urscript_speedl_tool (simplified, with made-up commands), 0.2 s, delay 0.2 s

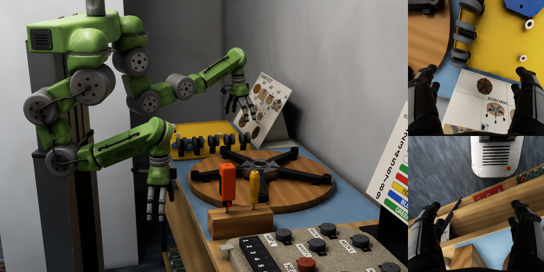R -143 723 1452, 0 100 0, 15 0 99, 126, tips 18 -74 147, 18 74 147, -18 74 147, -18 -74 147. L 153 625 2157, 6 100 1, -50 3 87, 126, tips 18 80 143, 18 -79 144, -18 -80 143, -18 80 143. Base. Camera 782, 0 32 95, 100 1 0

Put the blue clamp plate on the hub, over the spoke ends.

right: speedl(in_tool([0.000, 0.000, 0.000, 0.00, 0.00, 0.00]), a=5)
right: rq_move(0)
right: set_thumb([0.000, 0.000, 0.000])
right: set_index([0.000, 0.000, 0.000])
right: set_middle([0.000, 0.000, 0.000])
right: set_ring([0.000, 0.000, 0.000])
left: speedl(in_tool([0.098, 0.166, 0.027, -0.06, 0.06, -0.32]), a=5)
left: rq_move(0)
left: set_thumb([0.000, 0.000, 0.000])
left: set_index([0.000, 0.000, 0.000])
left: set_middle([0.000, 0.000, 0.000])
left: set_ring([0.000, 0.000, 0.000])
set_base([0.000, 0.000, 0.00])
